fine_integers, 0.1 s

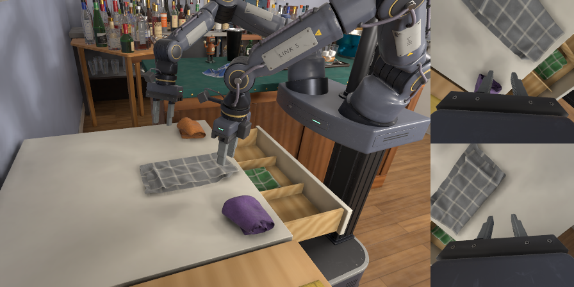R 637 -161 902, 17 17 -97, 72 -69 0, 39. L 541 126 911, 6 -8 -99, -83 -56 0, 39. Base. Camera 837 680 1301, -37 -79 -49, -91 41 4
63683,-16081,90215,-27869,-11866,-3408,3876,54077,12649,91081,27277,-14521,1366,3875,0,0,0

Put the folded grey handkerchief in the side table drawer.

63081,-14973,89830,-27098,-13395,-3123,3876,55150,11875,90309,26580,-15835,1258,3875,-11,1,1
